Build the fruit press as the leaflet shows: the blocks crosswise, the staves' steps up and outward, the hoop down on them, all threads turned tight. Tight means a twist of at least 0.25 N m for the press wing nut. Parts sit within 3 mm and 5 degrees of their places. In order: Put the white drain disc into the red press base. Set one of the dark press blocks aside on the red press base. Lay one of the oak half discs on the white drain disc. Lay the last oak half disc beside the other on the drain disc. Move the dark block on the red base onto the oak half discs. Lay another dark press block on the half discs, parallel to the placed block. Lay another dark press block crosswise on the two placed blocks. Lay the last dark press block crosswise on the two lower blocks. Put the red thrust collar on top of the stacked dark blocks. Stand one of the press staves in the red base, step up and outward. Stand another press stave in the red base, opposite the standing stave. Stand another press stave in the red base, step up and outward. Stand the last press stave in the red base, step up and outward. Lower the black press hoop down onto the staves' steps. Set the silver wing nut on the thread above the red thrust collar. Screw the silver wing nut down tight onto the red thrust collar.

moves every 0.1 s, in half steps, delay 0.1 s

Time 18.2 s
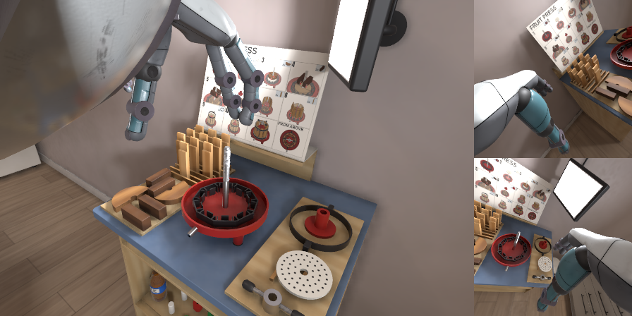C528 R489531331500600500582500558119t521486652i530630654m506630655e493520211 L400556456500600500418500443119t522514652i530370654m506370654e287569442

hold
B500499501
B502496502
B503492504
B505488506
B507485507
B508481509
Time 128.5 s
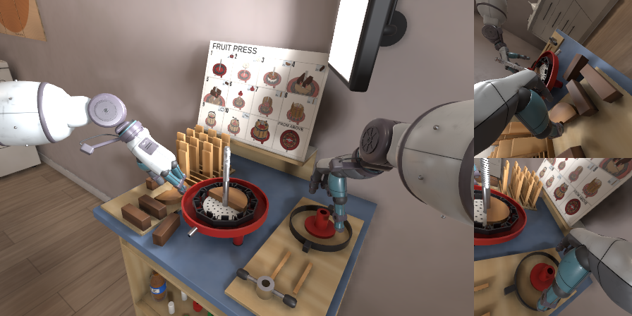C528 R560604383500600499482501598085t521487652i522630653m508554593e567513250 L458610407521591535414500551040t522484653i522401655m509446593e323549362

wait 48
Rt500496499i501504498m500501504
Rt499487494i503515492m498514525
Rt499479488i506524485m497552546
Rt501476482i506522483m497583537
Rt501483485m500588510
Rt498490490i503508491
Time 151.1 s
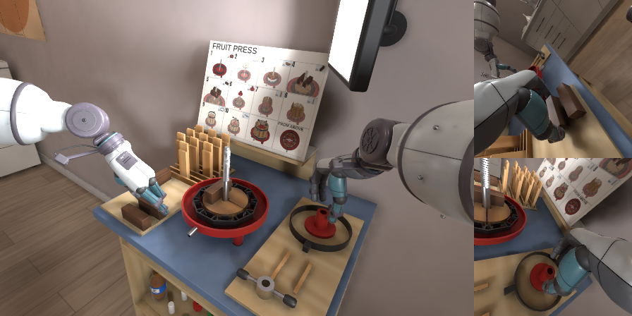C528 R560604383500600499482501598060t522518653i530598655m506599655e567513250 L448614392521594528418500558052t521492653i522393655m509446589e313536364

L505468491500492500500m500500496
L519446477500478500500m500500496
L532430462500464500500m500500496
L547422454500454500500e515532492
L554424452501448501500t500483499m500500496e538564488
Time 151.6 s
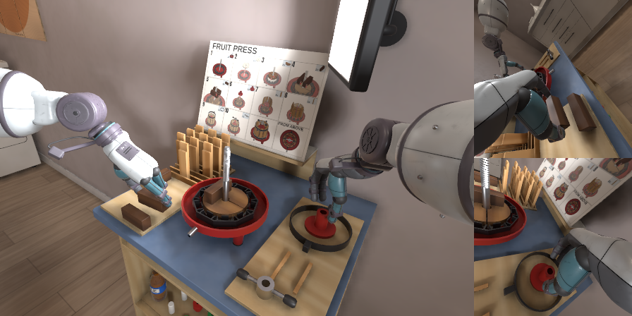C528 R560604383500600499482501598060t522518653i530598655m506599655e567513250 L453601387514594532409500540052t522492653i521393655m509446583e314537364

L563434455501444501500
L572440463501444499500
L579452470500444500500m500499498
L587462473501442501500
L595476479501442501500
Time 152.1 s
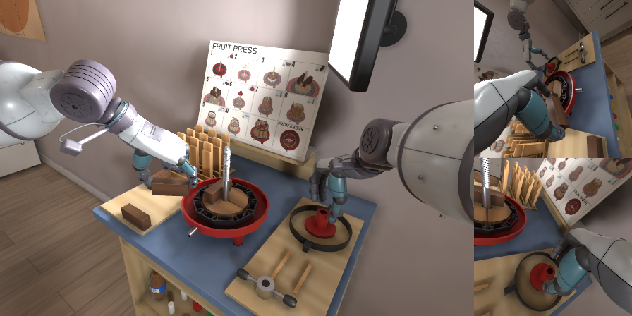C528 R560604383500600499482501598060t522518653i530598655m506599655e567513250 L473584376494594534401500484052t521491653i521393655m509445579e340559363

L603490485501442501500
L605504495501444501500
L601512505501444501500
L590520520501444501500
L574526532503446500500
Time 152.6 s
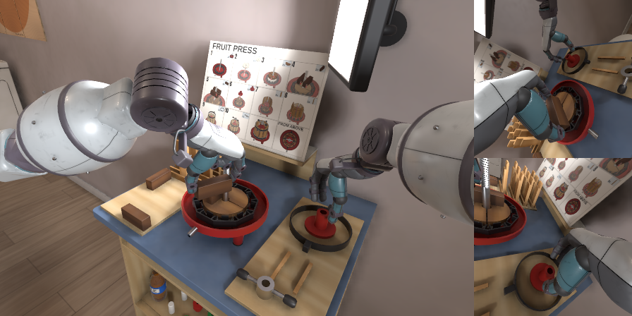C528 R560604383500600499482501598060t522518653i530598655m506599655e567513250 L499585376477594526423499436052t521491653i521393655m509445579e384573356

L548534539504456501500
L526540537503466503500e549502488
L507538528501480501500
L496532516
L492522506
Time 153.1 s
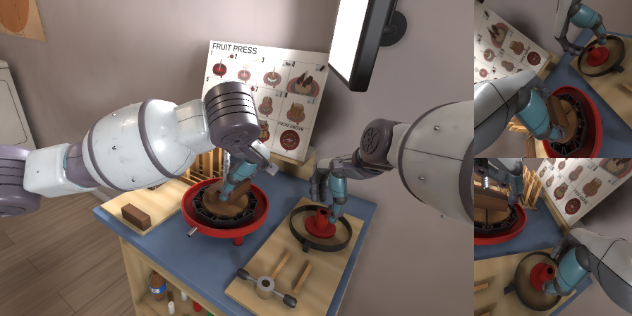C528 R560604383500600499482501598060t522518653i530598655m506599655e567513250 L505593384470593520444500417052t521491653i521393655m509445579e396575352

L496508502
hold
L501502499500500500500
hold
L499506501
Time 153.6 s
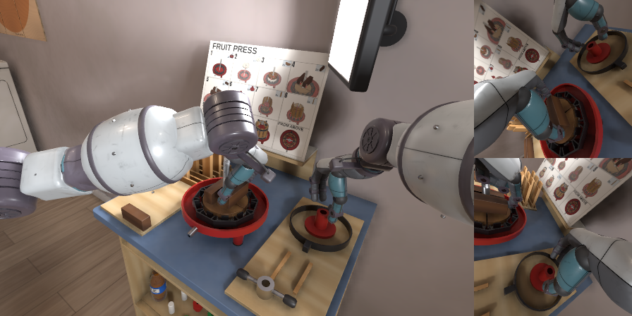C528 R560604383500600499482501598060t522518653i530598655m506599655e567513250 L504595384470593520443500418052t521491653i521393655m509445579e395575352

L494510503499500499500
L494514503
L497514500t500487500i501514500
L500510500t500495500i500505500
Lt500501500i500499500
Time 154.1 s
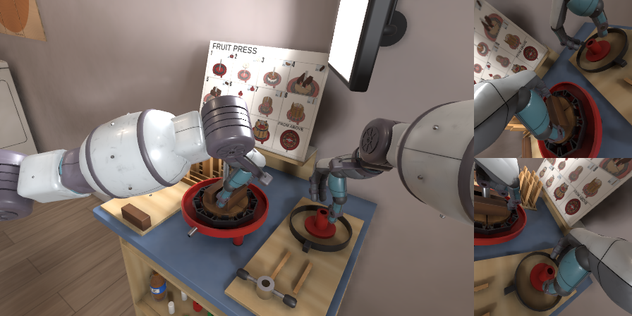C528 R560604383500600499482501598060t522518653i530598655m506599655e567513250 L504598384471594519443500418053t521492653i521393655m509445579e393576352

hold
Li500499500
Lt500501500
Lt500502500i500498500
Lt500505500i500495500m500501504
Lm500500507
Li500498500m500500507
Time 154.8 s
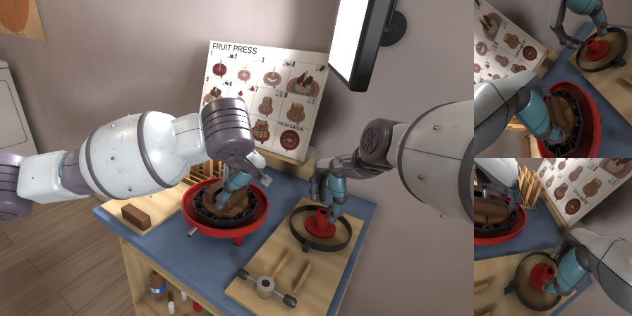C528 R560604383500600499482501598060t522518653i530598655m506599655e567513250 L504598385471594520443500418061t521497653i521386655m509446582e393576352

L500498500t500501500m500500508
L499486499m500500507
L498466496499502499500t500499500m500500506
L498436487499510499500t500495500i500504500
L495412476500518500500t500492500i500508500e500474527
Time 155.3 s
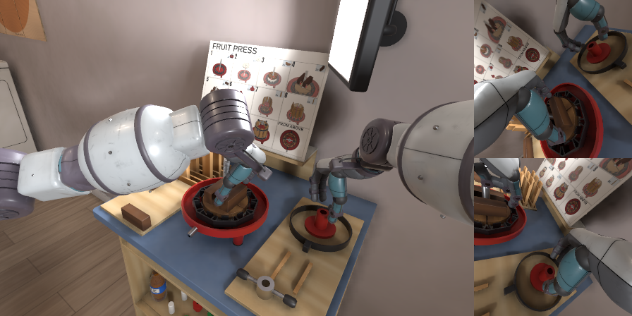C528 R560604383500600499482501598060t522518653i530598655m506599655e567513250 L503588383473594521439500421058t521496653i521389655m509445593e394575353

L487394469500526500500t500490500i500510500e495466536
L476386473499532501500t500489500i500511500
L453394489499542501500t500489500i500511500
L431410510497548500500t500490500i501511500
L410452537497546500500t500491500i501510500
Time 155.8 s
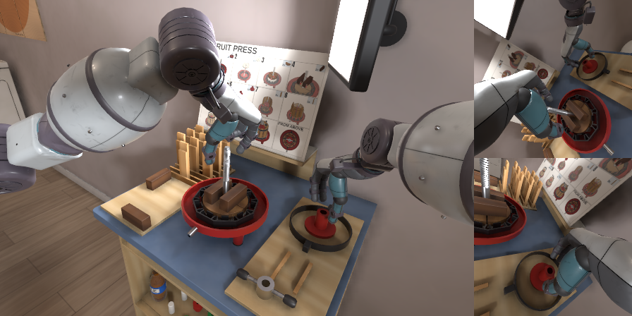C528 R560604383500600499482500598060t522518653i530598655m506599655e567513250 L495563380481594528417500444036t521481653i521404655m509445593e384566364

L399496560497544500500t500491500i501510500
L398532570497542500500t500491500i500505500
L404548572497540500500t500497500i500505500
L411562568497540500500t500497500i500503500
L415570566497544500500t500499500
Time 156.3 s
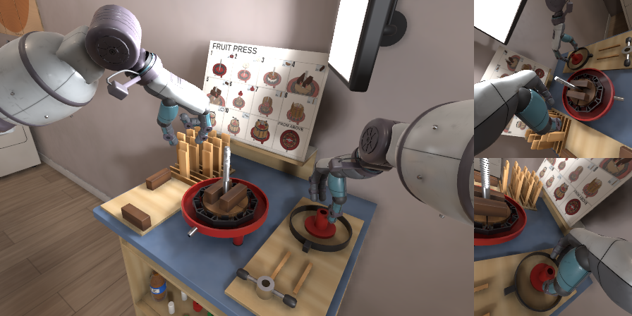C528 R560604383500600499482500598060t522518653i530598655m506599655e567513250 L470570397493594533402499480021t521471653i522414655m509445593e343558365

L418578566499546499500t501493499i501507499m500500498
L421584566499548499500t500498500i500501500m499500500
L425592561499550499500t500499500i500499500
L428592558499550499500m500500501
L434588554499546499500
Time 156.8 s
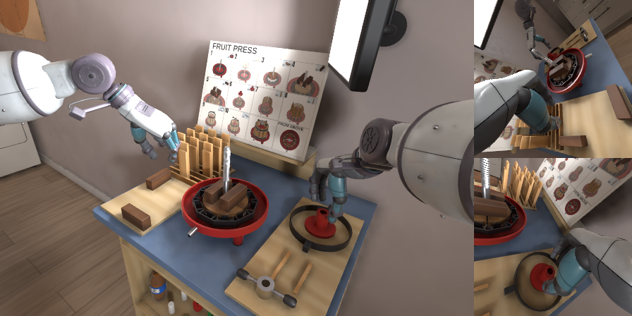C528 R560604383500600499482500598060t522518653i530598655m506599655e567513250 L450593413508594532403500526017t521468653i523416655m508445593e319547361

L444580549499542499500
L460562534499532501500
L475540521499522501500
L489518509
hold
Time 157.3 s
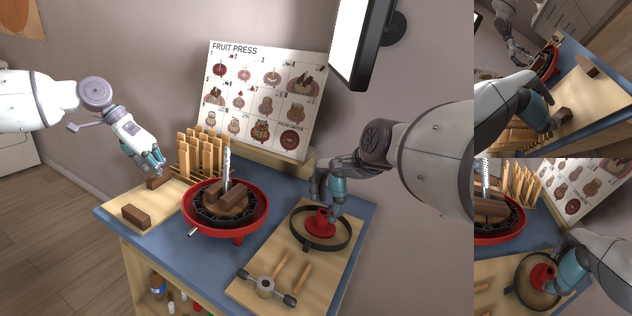C528 R560604383500600499482501598060t522518653i530598655m506599655e567513250 L441607421517595527413501550018t521468653i523416655m509445593e319548360

L499500499501500501500
hold
hold
L500512500
L500524500
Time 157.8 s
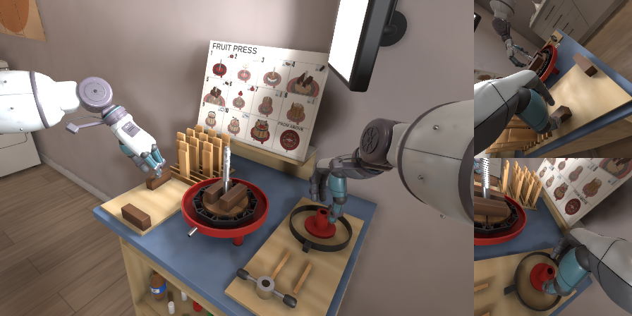C528 R560604383500600499482501598060t522518653i530598655m506599655e567513250 L440609421516595528413500550018t521468653i523416655m509445593e319548360

L499532499
L500528500t500498500i500501500
L500518500t500495500i500504500
Lt500495500i500504500
Lt500495500i501505500
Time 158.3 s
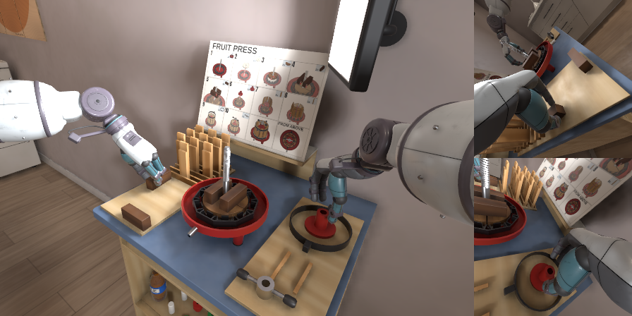C528 R560604383500600499482501598060t522518653i530598655m506599655e567513250 L440614421516595528413500550012t522464653i523419655m509445593e320550359

Lt500496500i501505500
Lt500498499i500502499
Lt501493498i501507498m500500498
Lt501487496i502512496m500501496
Lt501486496i502513496
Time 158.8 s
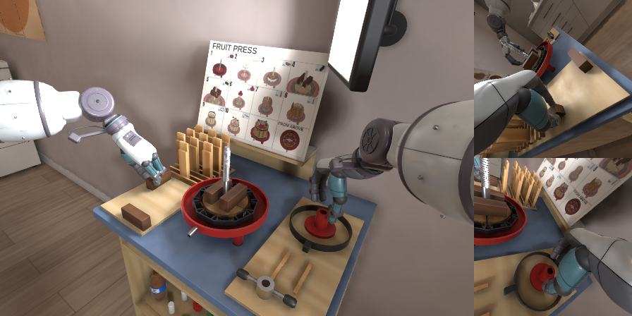C528 R560604383500600499482501598060t522518653i530598655m506599655e567513250 L440614421516595528413500550009t522462653i524421654m509446590e320550359

L501486499500498500500i502513496m500500496
L506468497500494500500m500500496
L517442491500482500500m500500496
L526420483500468500500m500500496
L537402477500456500500
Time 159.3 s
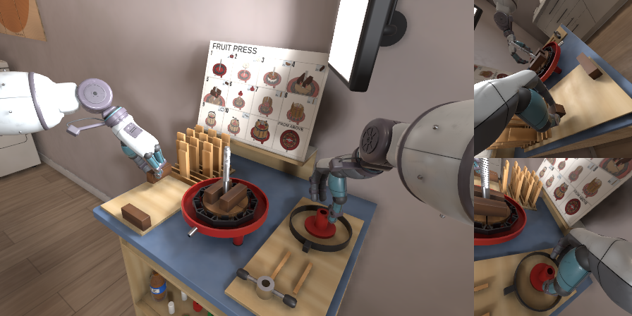C528 R560604383500600499482501598060t522518653i530598655m506599655e567513250 L444599419511595530406500533008t522462653i524421654m509446584e317546360

L548396474500450500500m500500496
L560402476500446500500
L570412477500444500500m500500497
L581428477500444500500m500499498
L592440479500444500500
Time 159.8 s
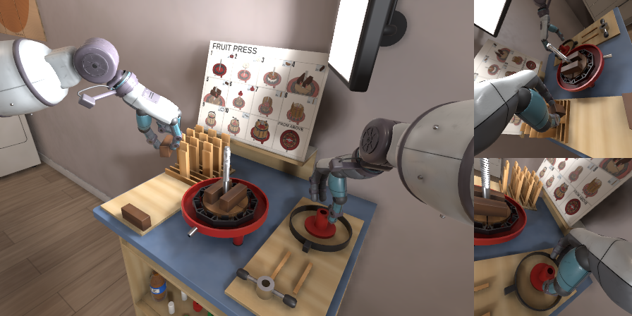C528 R560604383500600499482501598060t522518653i530598655m506599655e567513250 L462576412494595531401499483009t522462653i524421654m509445580e330549365

L604454481501442499500
L612470481501442499500
L618488481501446501500
L622502482501448501500
L622514485501452501500
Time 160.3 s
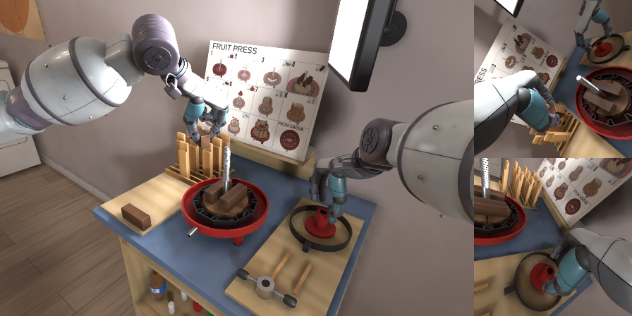C528 R560604383500600499482501598060t522518653i530598655m506599655e567513250 L492571407480595524423500437009t521462653i524421654m509445579e373561368

L620522482501454501500
L600532462501460501500
L574542437501466501500
L532548432501480501500
L499546439
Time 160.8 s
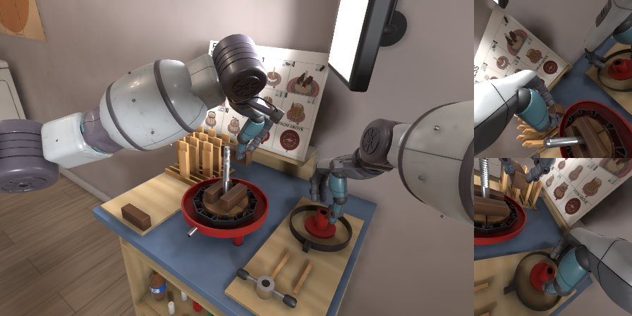C528 R560604383500600499482501598060t522518653i530598655m506599655e567513250 L511579396473595518444500417009t521462653i524421654m509445579e403567359

L485542460t502487497m500499499
L488534478
L494522492
hold
hold
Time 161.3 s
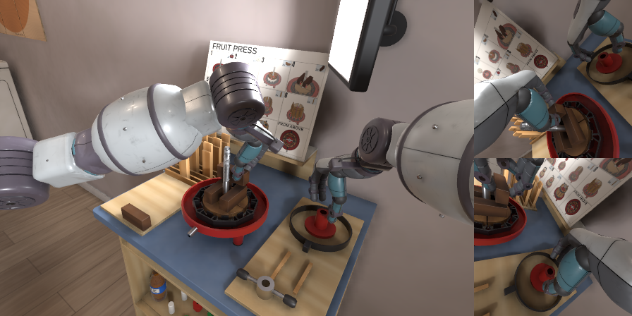C528 R560604383500600499482501598060t522518653i530598655m506599655e567513250 L508586390473595518444500417009t522462653i524421654m509444578e399571355

hold
hold
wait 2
L500500500
hold
hold
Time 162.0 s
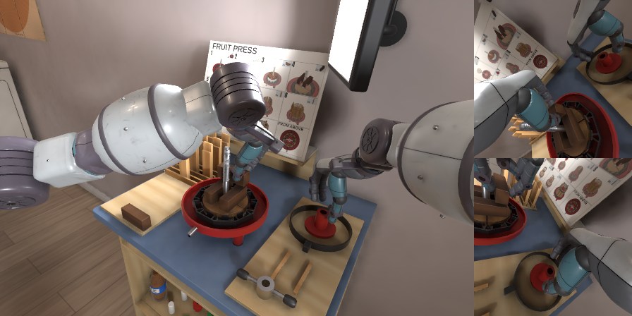C528 R560604383500600499482501598060t522518653i530598655m506599655e567513250 L508586390473595518444500417009t522462653i524421654m509444578e399571355

L497506497504498501500
L497512494507496501500
L497516494506496503500t503486496e496502502
L498514496504498501500t502490498i501509498
L499510499t500497499i500503499
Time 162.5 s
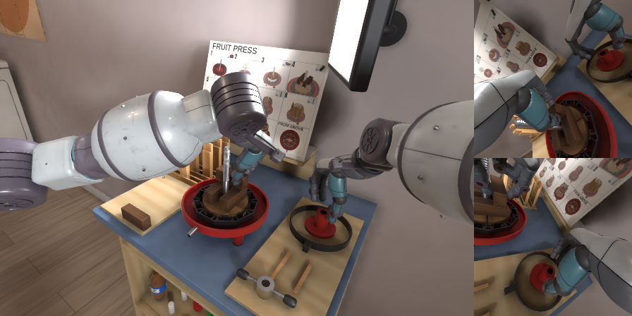C528 R560604383500600499482501598060t522518653i530598655m506599655e567513250 L508589389472593521446503416010t522462653i524421654m509444578e399572355

Lt499500500i500499500
Lt500501500
Lt500501500
Lt500502500i500500499
Lt500503500i500498500
Lt500504500i499497500
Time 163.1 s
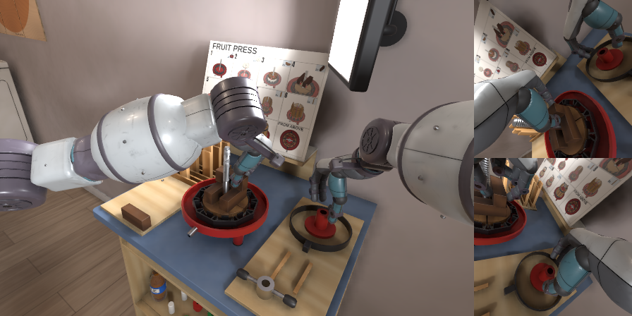C528 R560604383500600499482501598060t522518653i530598655m506599655e567513250 L507589389471593521446503416014t521465653i524419654m509444578e398572355

Lm500500502
Lm500501507
L500496500t500501500m500502509
L500484500500502500500m500502509
L498472496500506500500t500503500i500498500
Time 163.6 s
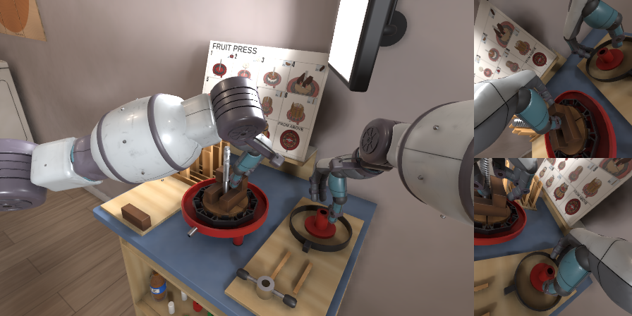C528 R560604383500600499482501598060t522518653i530598655m506599655e567513250 L507589389472593521446503416017t521468653i523416654m509446586e399572355

L494472486500522500500t500506500i499494500m500501504
L488478478500538503500t500509500i499491500m500500503
L482482473500550503500t500510500i499490500m500499502
L479484470499556501500t500511500i499489500m500499502
L472488469497556500500t500511500i499489500e415482525
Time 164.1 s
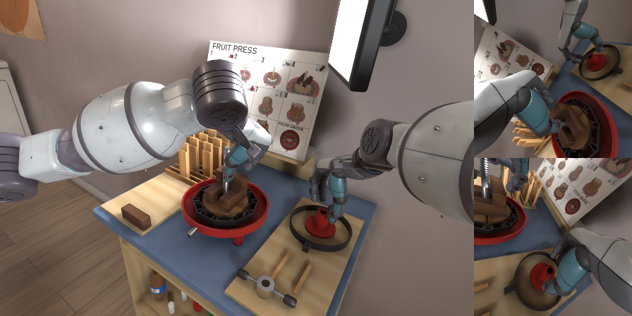C528 R560604383500600499482500598060t522518653i530598655m506599655e567513250 L505582384478593530423502437032t521478653i522405654m509446592e387570360

L463492469497556500500t500512500i500489500
L444502473497558500500t500512500i500489500
L422514475497554500500t500511500i500489500
L402526483497540500500t500508500
L391538492497526500500
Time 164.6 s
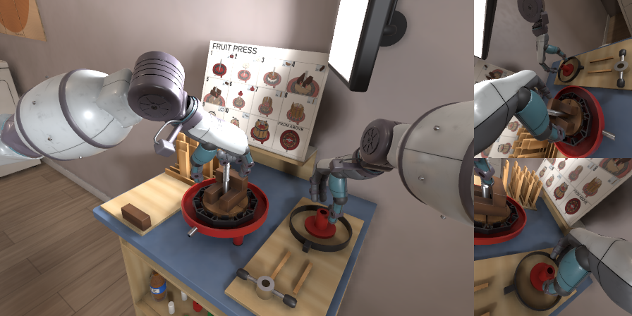C528 R560604383500600499482501598060t522518653i530598655m506599655e567513250 L488583377496593537401502484061t521497653i521386655m509446593e355563364

L388548501497522500500
L390552505497524500500
L390554508499532501500
L393558510499544501500
L403554511497552503500
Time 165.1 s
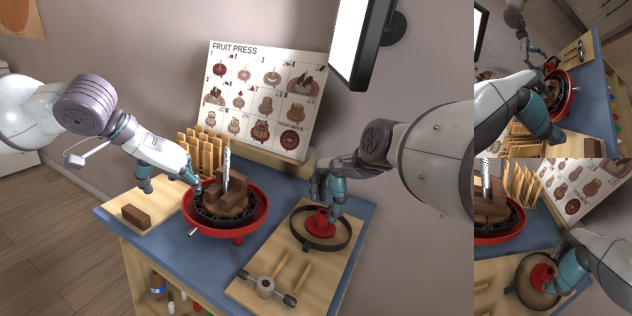C528 R560604383500600499482500598060t522518653i530598655m506599655e567513250 L462595378504593537400501508063t521499653i521385654m509446593e317546361

L414548514497552503500
L431540516497550500500
L443534515497546500500
L459524512499534501500
L476514508499520501500
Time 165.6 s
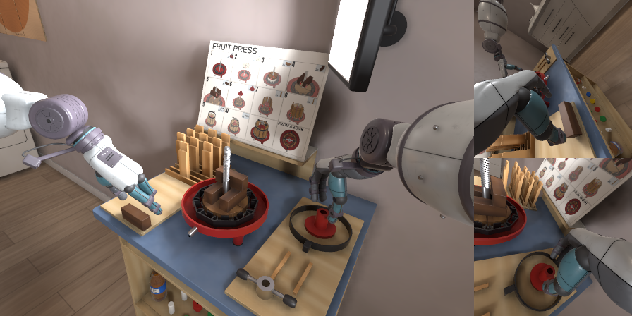C528 R560604383500600499482501598060t522518653i530598655m506599655e567513250 L443606381519593531414500551063t521499653i521385654m509446593e304527361

L490506502497510500500
hold
hold
hold
L501514501
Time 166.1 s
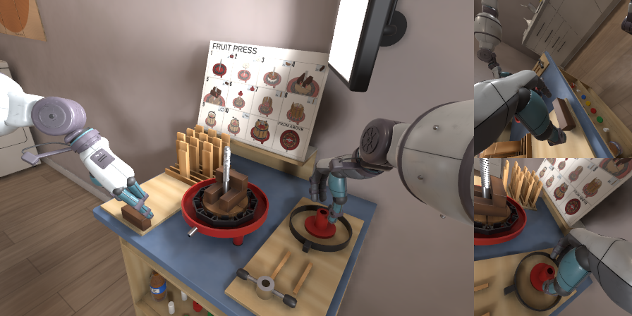C528 R560604383500600499482501598060t522518653i530598655m506599655e567513250 L441607381521593529418501557063t521499653i521385654m509446593e304527361

L504528501
L504534501
L501528501t500498500i500502500
L500516500t500494500i500506500
L499506499t500491500
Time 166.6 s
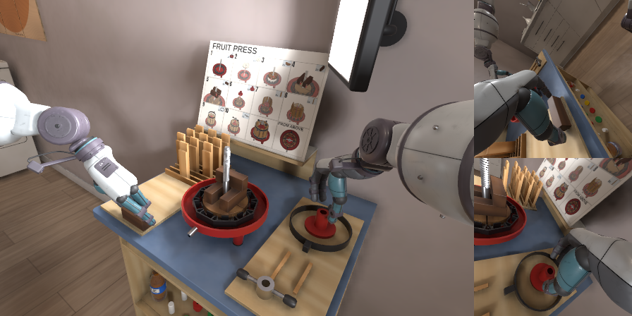C528 R560604383500600499482501598060t522518653i530598655m506599655e567513250 L442614382521594529418501557060t521497653i521388654m509446593e305530361

Lt500495500i500505500
L500500500t500495500i500505500
Li501506500m500500499
Lt500490500i501511500m500500496
Lt501484500i502516500
L500498500m500500496
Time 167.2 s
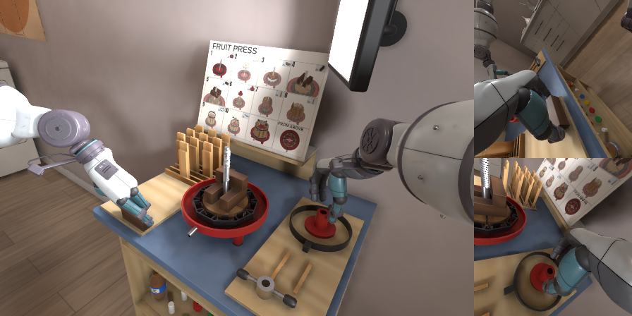C528 R560604383500600499482501598060t522518653i530598655m506599655e567513250 L442614382521594529418501557052t521492653i522393654m509446590e305530361

L504484498t501482500i501517500m500500496
L513468498m500500496
L538448497m500500496
L565434491e542514525
L586426492m500500496
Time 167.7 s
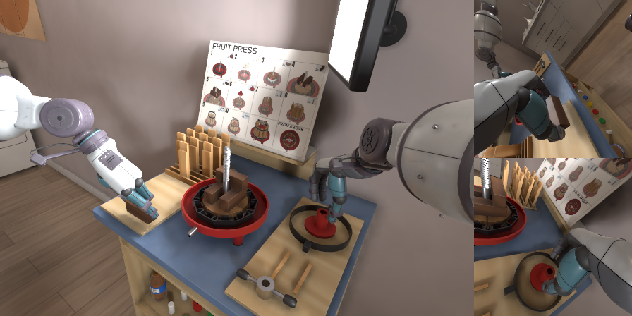C528 R560604383500600499482501598060t522518653i530598655m506599655e567513250 L452602381521593529418501557052t522491654i521393655m509446584e310531364

L596426493
L603430494t500483499m500500496
L605434495
L607440498500498500500m500499498
L608450501
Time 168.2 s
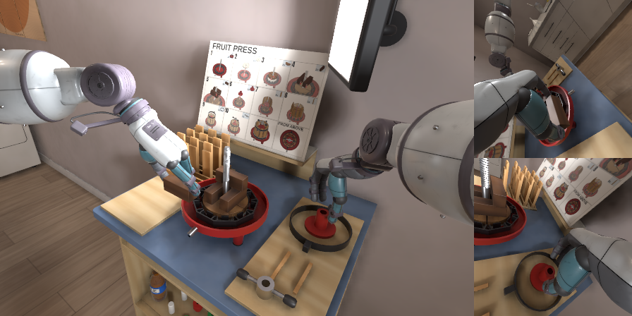C528 R560604383500600499482501598060t522518653i530598655m506599655e567513250 L480584379520594528417501556052t521491653i521393655m509445579e335541373

L595476506
L576500512
L543518515501498499500
L518524513
L503518506
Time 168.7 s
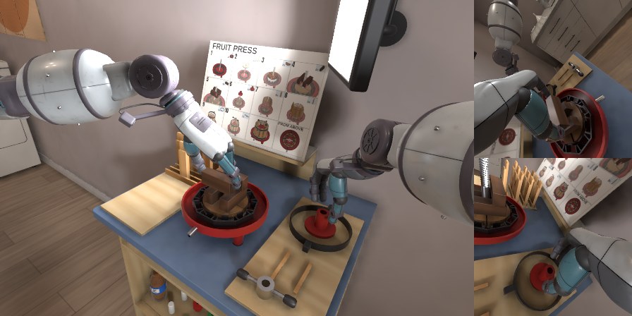C528 R560604383500600499482501598060t522518653i530598655m506599655e567513250 L494586382520594529417500556052t521491653i521393655m509445579e352546375

L499506501
hold
hold
R500516500t500502500i500498500m500498500 L502508504501502499500t501481499i502520499
R497530500t500505500i500495500m500495500 L502514507501502496500t501480499i502521499
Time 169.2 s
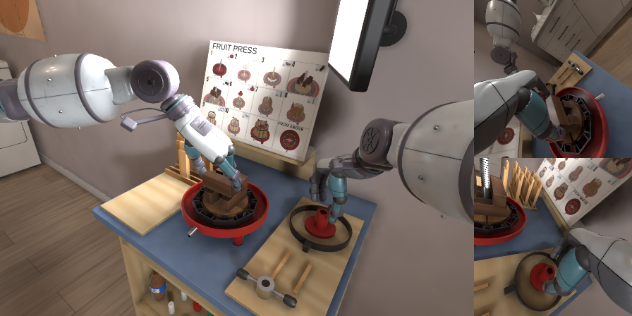C528 R560606383500600499482501598059t522518653i530597655m506597655e567514251 L494587383521593529417501556052t521491653i521393655m509445579e352547375

R497536500m500495500 L500516506501502496500
R499530501t500506500i500494500m500494500 L499514504t501485500i502516500
R500516500t499507500i500493500m500493500 L499508501t500495500i500505500
R499508499t499510500i500491500m500491500 L500504500t500501500i500499500
Rt500511500i500490500m500489500
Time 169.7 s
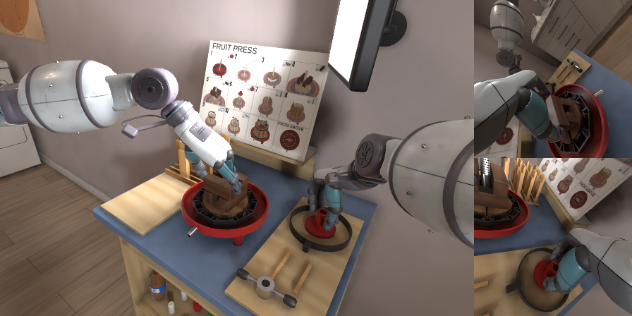C528 R560611383500600499482501598039t521528654i530587655m506588655e565517251 L494590383523593530418502557054t521492653i521392654m509445579e351548374

Rt500511500i500489500m500489500 Lt501501500i500499500
Rt500502499i500498499m500499499
Rt501507498i500496499m500499499 Lt500503500i500497500
Rt501514495i500493497m500497498 Lt500505500i500495500m500501504
Rt502518495i500490497m500495498 Lm500501508
Rt500510497i500494498m500497499 Lt500502500i500498500m500502509
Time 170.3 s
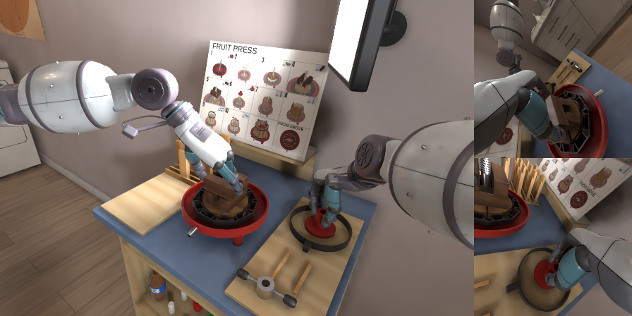C528 R560611383500600499482501598022t522537652i530579654m506580654e565518251 L494590383523593530418502557061t521497653i521387654m509445581e351548374

Rt500509498i500493498m500496499 Lm500500508
Lm500499506
hold
Rt501511497
Lm500500501
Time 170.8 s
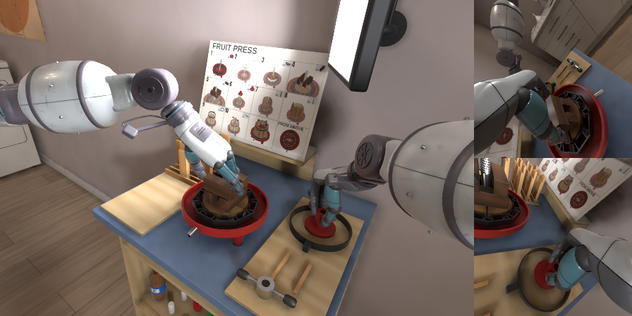C528 R560611383500600499482500598022t522537653i530579654m506579654e565518251 L494590384523593530418502557062t521498653i521386654m509446593e351548374

Rt501512497i499492498
Rm501496499
hold
Rt501513497m501495499
Ri500491498
R500496500t501514497 L500498500
R497484497t501514496m500495498 L499486499
R490466491e511472488 L493470502t500499500i500502500
R472442474t501516495i499490496m500494497e521454471 L471452506t500495500i500506500
R454420458i499489497e528444455 L445440512t500492500i500509500
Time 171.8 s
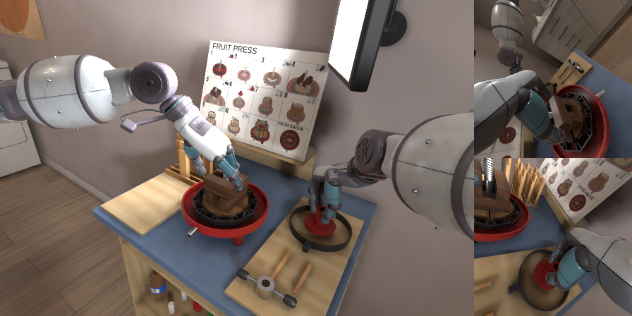C528 R557605381500600500482500598021t522537653i530578654m506580654e568512248 L492584385523593530418502557059t521497653i521388654m509446593e349545375

R435412449t501517496i500488497m500492498e529444451 L429434527t500490500i500510500
R428406451m500493498e523444454 L426432546t500489500i500510500
R423408460e518450465 L435444571499500501500t500490500i500510500
R421406474e512452481 L452456591497502503500t500490500i501511500
R417410490t501515495i499491497e504456501 L472476607496500504500t500491500i501511500
